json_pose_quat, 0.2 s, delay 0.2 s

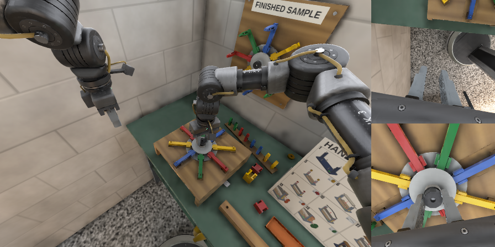R 518 -73 137, 0 0 -100, -39 92 0, 30. L 450 213 337, 0 0 -100, -86 -51 0, 24. Base. Head 0 47. Camera 130 0 665, 68 0 -73, 0 -100 0
{"right": {"position": [0.518, -0.073, 0.137], "rotation": [0.000, 0.197, -0.980, -0.001], "gripper": 0.030}, "left": {"position": [0.450, 0.213, 0.337], "rotation": [0.000, 0.870, -0.493, 0.000], "gripper": 0.024}, "base": [0.000, 0.000, 0.000], "head": [-0.001, 0.822]}

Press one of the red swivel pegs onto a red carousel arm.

{"right": {"position": [0.518, -0.073, 0.136], "rotation": [0.000, 0.237, -0.972, -0.001], "gripper": 0.045}, "left": {"position": [0.450, 0.213, 0.336]}}
